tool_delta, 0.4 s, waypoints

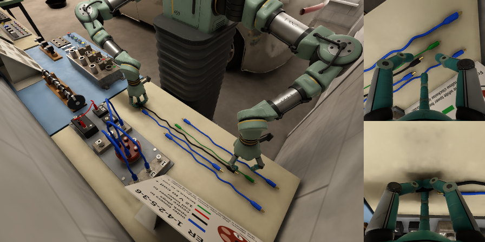R -221 702 643, -1 100 0, 36 0 -93, 9, tips 0 -11 143, 8 -1 141, -15 10 145. L 256 632 267, 17 97 -15, 75 -23 -62, 52, tips 0 34 147, 29 -17 146, -30 -17 147. Base. Camera 1535, 1 80 60, 100 -2 0

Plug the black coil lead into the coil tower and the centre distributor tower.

R505508471498502501491t500514493i481504491m526481481 L500500500500500500501t500500500i500500500m500500500 B500500500
